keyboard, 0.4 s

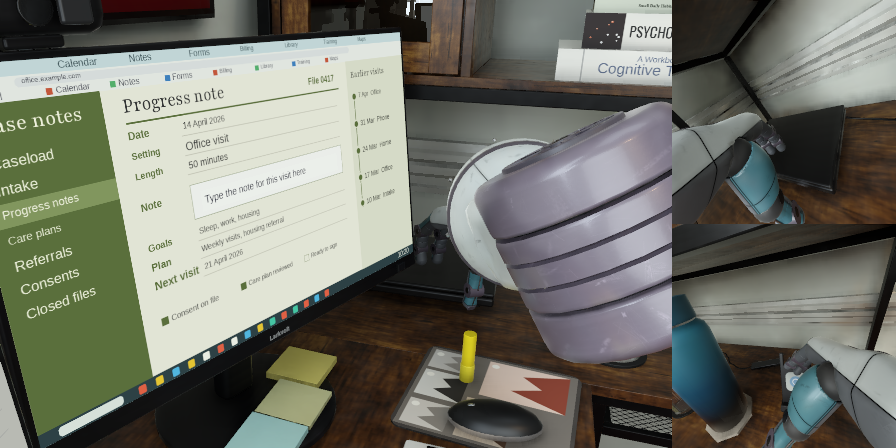R 724 361 700, -60 78 17, 28 0 96, 119, tips 21 -14 152, 30 130 154, 6 130 155. L 188 426 913, -4 97 25, 40 24 -89, 96, tips 21 -2 154, 30 -114 155, 5 -123 157. Camera 490, 0 35 94, 100 -1 0

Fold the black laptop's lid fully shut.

L> d7 r61 s42 i9 j1 z10 thumb 0 2 0 index 0 -3 0 middle 0 8 -1
